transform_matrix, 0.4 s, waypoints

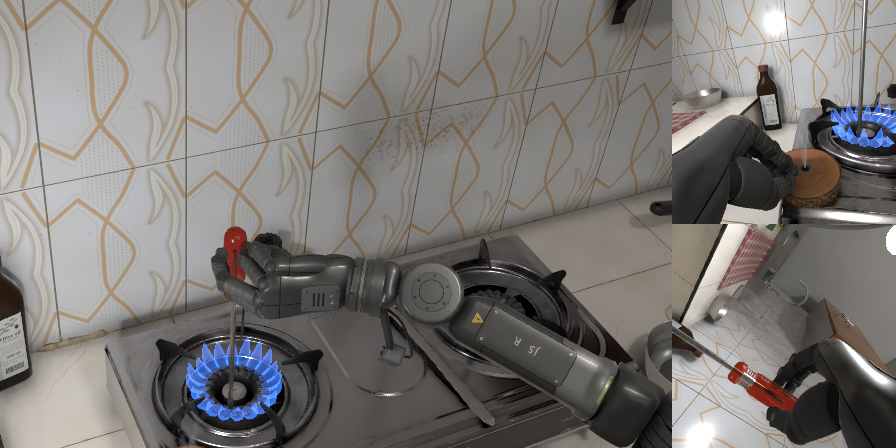R 786 53 275, 98 20 -2, -20 98 -3, 17, tips 16 31 124, 24 63 125, 7 63 126, -10 43 56, -22 41 51. L 690 167 31, 49 -42 -76, -87 -32 -38, 0, tips 14 -42 123, 22 -51 126, 4 -50 125, -13 -51 122, -28 -53 109. Base. Camera 45 472 1016, 63 -47 -63, -53 -84 9
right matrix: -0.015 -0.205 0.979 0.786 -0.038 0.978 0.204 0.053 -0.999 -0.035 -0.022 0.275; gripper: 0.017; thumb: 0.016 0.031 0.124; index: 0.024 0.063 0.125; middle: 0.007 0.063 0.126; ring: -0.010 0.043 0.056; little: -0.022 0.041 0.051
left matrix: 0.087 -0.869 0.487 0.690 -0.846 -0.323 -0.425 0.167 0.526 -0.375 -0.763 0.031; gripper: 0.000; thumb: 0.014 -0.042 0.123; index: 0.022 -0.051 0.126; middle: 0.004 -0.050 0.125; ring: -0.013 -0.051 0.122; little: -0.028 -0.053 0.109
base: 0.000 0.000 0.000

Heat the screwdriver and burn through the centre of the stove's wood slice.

right gripper: 0.002; thumb: 0.019 0.055 0.115; index: 0.022 0.050 0.121; middle: 0.006 0.050 0.120
left matrix: 0.091 -0.871 0.482 0.690 -0.846 -0.323 -0.424 0.167 0.526 -0.369 -0.766 0.026; thumb: 0.015 -0.045 0.123; index: 0.021 -0.048 0.125; middle: 0.004 -0.049 0.125
